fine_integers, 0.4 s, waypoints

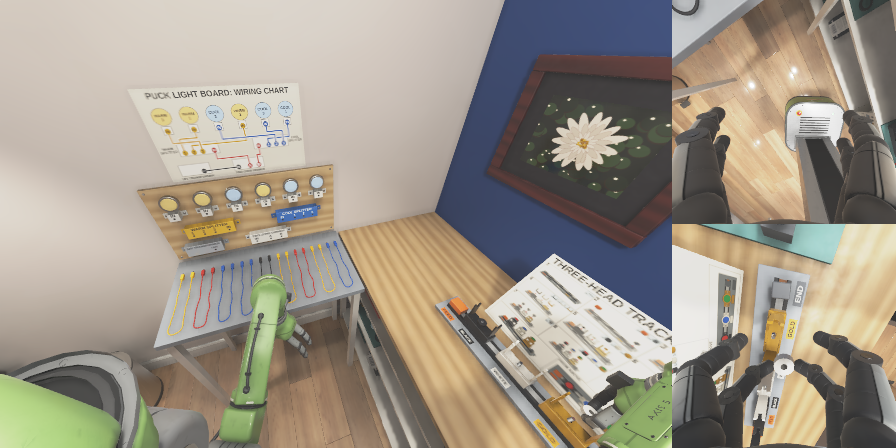R 349 -506 173, -1 1 -100, -71 70 1, 73, tips 18 -48 147, 18 41 148, -18 18 148, -18 -19 148. L 391 243 78, 0 0 -100, 0 -100 0, 126, tips 18 74 147, 18 -74 147, -18 -74 147, -18 74 147. Base. Camera 116 18 789, 77 17 -62, 22 -98 0
34914,-50558,17287,12130,-28881,-149,7321,1846,-4807,14730,1842,4113,14830,-1842,1842,14782,-1842,-1934,14759,39090,24304,7828,-31376,69,-30,12610,1842,7400,14657,1842,-7408,14653,-1842,-7408,14653,-1842,7408,14653,0,0,0

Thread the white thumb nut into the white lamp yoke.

44251,-47018,17198,19120,-24884,-3,7305,1846,-4815,14727,1842,4051,14854,-1842,1335,14651,-1842,-1446,14635,39076,24298,7793,-31384,61,-20,12610,1842,7401,14657,1842,-7410,14653,-1842,-7410,14653,-1842,7409,14653,16,3,1
